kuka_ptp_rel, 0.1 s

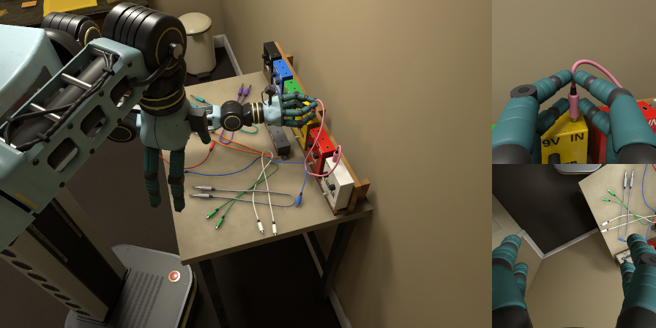R joints 123 21 -92 92 121 -98 -18, 409 -33 446, 0 0 -100, 0 100 0, 112, tips 19 -66 131, 19 66 131, -19 66 131, -19 -66 131. L joints -4 4 18 95 16 0 77, 579 424 182, 95 30 3, 30 -95 -3, 0, tips 18 7 133, 19 -9 133, -19 -12 131, -19 12 131. Torso joints 756. Base. Camera 604 -349 888, -17 60 -78, 97 23 -4

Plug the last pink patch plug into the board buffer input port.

R: PTP_REL {A1 -0.03, A2 -0.01, A3 -0.02, A4 -0.08, A5 -0.02, A6 -0.01, A7 -0.07}
L: PTP_REL {A1 0.05, A2 0.05, A3 -0.13, A4 -0.50, A5 0.03, A6 0.44, A7 -0.01}
L: SET_thumb({thumb_x 0.0, thumb_y -1.0, thumb_z -0.1})
L: SET_index({index_x 0.0, index_y 1.0, index_z -1.1})
L: SET_middle({middle_x 0.0, middle_y 1.0, middle_z -1.0})
L: SET_ring({ring_x 0.0, ring_y -2.1, ring_z -1.1})
